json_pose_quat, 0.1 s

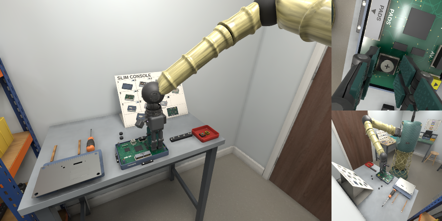R 705 -279 47, 0 -1 -100, 91 -42 0, 34. Base. Camera 329 110 472, 57 -70 -44, -77 -63 1
{"arm": {"position": [0.705, -0.279, 0.047], "rotation": [0.001, 0.842, 0.539, -0.003], "gripper": 0.034}, "base": [0.000, 0.000, 0.000]}

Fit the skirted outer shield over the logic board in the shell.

{"arm": {"position": [0.705, -0.278, 0.068]}, "base": [0.000, 0.000, 0.001]}
